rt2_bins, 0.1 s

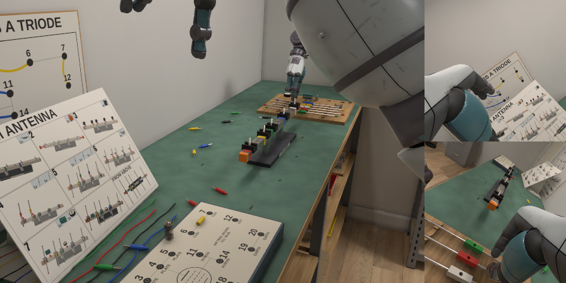R 699 -524 82, 0 6 -100, 0 100 6, 3, tips 21 42 153, 24 75 155, 9 55 93. L 625 548 453, 42 -7 -91, -89 16 -42, 119, tips 21 14 152, 30 -130 154, 6 -130 154. Base. Camera 286 1056 498, 42 -83 -37, -89 -45 0

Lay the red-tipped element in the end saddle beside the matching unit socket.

0 127 128 122 128 128 128 249 128 128 128 128 128 128 128 128 128 128 128 128 128 128 128 0 128 128 128 128 128 128 128 128 128 128 128 128
